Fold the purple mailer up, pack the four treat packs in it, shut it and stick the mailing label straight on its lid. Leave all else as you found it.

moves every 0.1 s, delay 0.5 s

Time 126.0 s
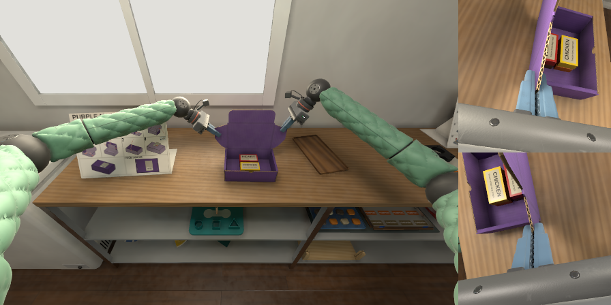C540 R561618428450587500502502600002e651597321 L490624430577564497497499400002e360578339 E500540

R498498492500519500500 L500499493500481500500e493486497
R498498493500519500500 L501499493500482500500e496481500
R497498494500518500500 L501499494501482501500
R497499494500519500500 L501499494501481501500
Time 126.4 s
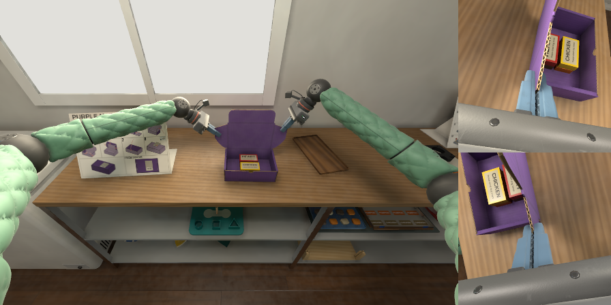C540 R561617427450587504511502599002e654598318 L490624429577564503506498400002e357577337 E500540

R496498493500519500500 L502499494500481501500e502491503
R496498493501518500500 L502500493500482501500e503513501
R495498493501518500500 L502500493501481501500
R495498494501518500500 L502500494501481501500
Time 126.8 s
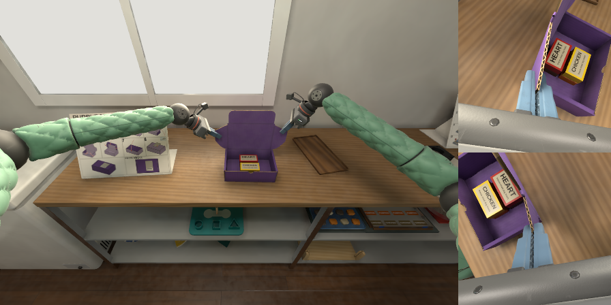C540 R561618425454587518538501593002e658598314 L491625427573564525533499406002e352567335 E500540

R495499494501518500500 L503501495501482501500
R495499494501518500500 L504501495501482501500
R494499494501518501500 L504500495501481500500
R494499494501518501500 L504500496501481500500
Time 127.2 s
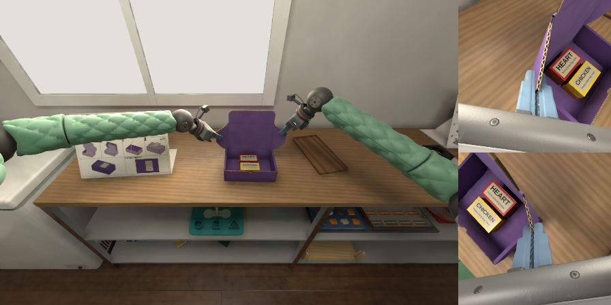C540 R559618423461587531562500578002e660599311 L492624425563564545558500419002e351568334 E500540

R494499494501518501500 L504500496502482500500
R493499495502518501500 L504500496502482500500e521519511
R493499495502518501500 L504500496502481500500e522517512
R493499495502518501500 L504500496502482500500e525516513
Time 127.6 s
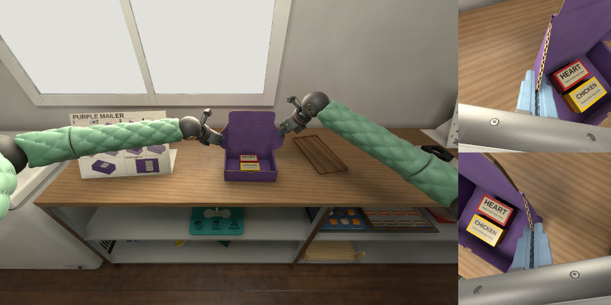C540 R558618421470586541580499560002e660600310 L493624423550563560576501435002e353576334 E500540

R493500496502518502500 L504501496502482499500e528517513
R493500496502518502500 L504501497502482499500
R493499496502518502500 L504500497502482499500
R492499497502518502500 L504500497502481499500
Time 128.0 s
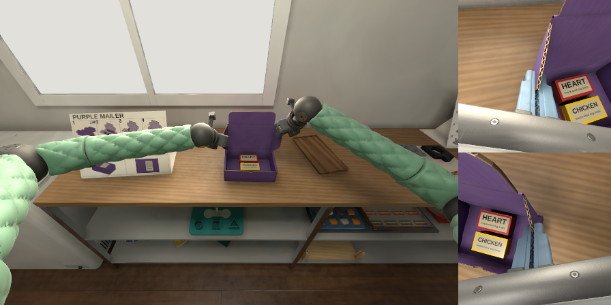C540 R556618419482585550594498535002e658603311 L495625421531561573591501460002e360585337 E500540

R493500496503516502500e485509510 L503501497503483499500e529513511
R496503492508508501500 L501503494508491499500
R499505487513500500500 L498505490513500500500
R500507483516497499500 L497507487516503501500
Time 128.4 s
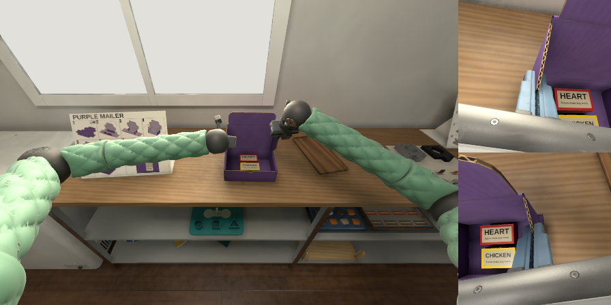C540 R553619417498582557600500504002e651608316 L498625420508558581599500490002e373593343 E500540

R500509484516496499500 L497508488516503502500e494512492
R501510486517496499500 L497509490516503502500e495510493
R500511487517496498500 L497510491517503502500e496511493
R500511487516497498500 L497510492516503502500e497512493
